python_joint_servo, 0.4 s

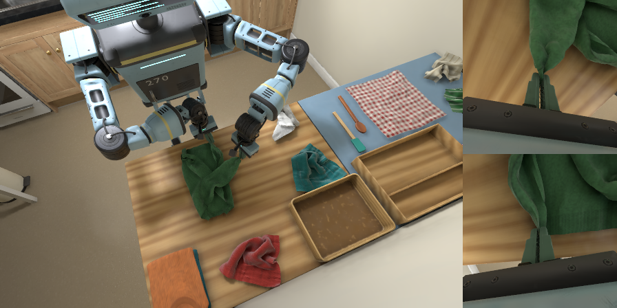R joints 102 5 -103 112 61 -77 114, 340 76 842, 18 16 -97, -1 -99 -16, 2. L joints 112 41 -103 103 88 -71 -9, 485 174 872, -1 -10 -99, -95 -32 4, 4. Torso joints 435. Base. Camera 888 6 1704, -45 13 -88, 37 93 -5
right.servo_j([1.773, 0.085, -1.795, 1.963, 1.060, -1.348, 1.984])
right.gripper.move(0.002)
left.servo_j([1.947, 0.712, -1.803, 1.801, 1.543, -1.244, -0.153])
left.gripper.move(0.004)
torso.move(0.435)
base.move(0.000, 0.000, 0.000)

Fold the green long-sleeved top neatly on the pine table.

right.servo_j([1.702, 0.327, -1.787, 2.154, 0.856, -1.159, 2.003])
right.gripper.move(0.000)
left.servo_j([1.965, 0.723, -1.765, 1.846, 1.576, -1.253, -0.054])
left.gripper.move(0.002)
